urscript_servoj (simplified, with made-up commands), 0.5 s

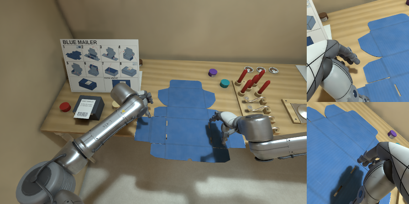R joints 82 41 -91 119 45 -71 98, 594 9 73, -8 4 -100, 98 17 -7, 104, tips 9 -10 133, 24 112 135, 6 113 135, -11 113 131. L joints 49 68 -49 101 73 -57 56, 691 328 81, -15 -39 -91, -98 -8 20, 82, tips 12 -8 134, 25 -100 135, 7 -113 135, -11 -95 131. Torso joints 598. Base. Camera 253 273 743, 59 5 -81, 7 -100 -1
right: servoj([1.4308, 0.7118, -1.5838, 2.0801, 0.7862, -1.2432, 1.7188])
right: rq_move(0)
right: set_thumb([0.009, -0.010, 0.133])
right: set_index([0.024, 0.112, 0.135])
right: set_middle([0.006, 0.113, 0.135])
right: set_ring([-0.011, 0.113, 0.131])
left: servoj([0.8470, 1.1883, -0.8578, 1.7669, 1.2743, -1.0005, 0.9766])
left: rq_move(53)
left: set_thumb([0.012, -0.008, 0.134])
left: set_index([0.025, -0.100, 0.135])
left: set_middle([0.007, -0.113, 0.135])
left: set_ring([-0.011, -0.095, 0.131])
set_torso([0.598])
set_base([0.000, 0.000, 0.0000])

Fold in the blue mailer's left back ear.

right: servoj([1.3620, 0.5244, -1.6406, 2.0709, 0.4770, -1.2436, 1.8094])
right: set_middle([0.006, 0.112, 0.136])
left: servoj([0.7733, 1.0654, -0.6812, 1.4597, 1.6050, -0.7690, 0.8750])
left: rq_move(73)
left: set_index([0.025, -0.093, 0.135])
left: set_middle([0.007, -0.111, 0.135])
left: set_ring([-0.011, -0.093, 0.131])
set_base([0.000, 0.000, -0.0002])
